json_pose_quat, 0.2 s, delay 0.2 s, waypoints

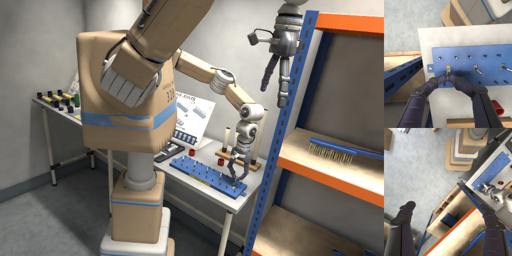R 364 -189 532, 0 0 -100, 0 100 0, 126, tips 0 -74 146, 0 74 147. L 409 118 71, -1 0 -100, -80 60 1, 2, tips 0 10 146, 0 -9 147. Base. Camera 146 -790 670, 4 92 -39, 99 0 10
{"right": {"position": [0.364, -0.189, 0.532], "rotation": [0.001, 0.000, -1.000, 0.000], "gripper": 0.126, "thumb": [0.000, -0.074, 0.146], "index": [0.000, 0.074, 0.147]}, "left": {"position": [0.409, 0.118, 0.071], "rotation": [0.002, 0.446, -0.895, -0.002], "gripper": 0.002, "thumb": [0.000, 0.010, 0.146], "index": [0.000, -0.009, 0.147]}, "base": [0.000, 0.000, 0.000]}

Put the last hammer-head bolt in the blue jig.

{"right": {"position": [0.364, -0.189, 0.533]}, "left": {"position": [0.409, 0.118, 0.060], "rotation": [0.000, 0.446, -0.895, -0.003], "gripper": 0.000, "thumb": [0.000, 0.006, 0.145], "index": [0.000, -0.004, 0.144]}}
